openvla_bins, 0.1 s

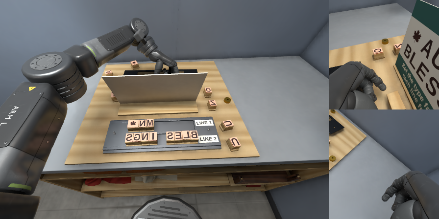R 439 -49 238, 2 63 78, -5 -78 63, 25, tips 15 19 124, 15 75 125, 7 43 74, -10 40 66, -22 39 59. L 14 -98 540, 6 94 34, -100 7 -3, 28, tips 15 -17 124, 15 -77 125, 6 -43 74, -10 -40 66, -21 -39 59. Base. Head 7 42. Camera 1270, -2 -63 -78

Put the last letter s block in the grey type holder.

128 128 128 128 128 128 67 128 128 128 128 128 128 128 128 128 128 128 128 128 128 128 128 133 130 128 128 128 75 128 128 128 128 128 128 128 128 128 128 128 128 128 128 128 128 128 128 128 128
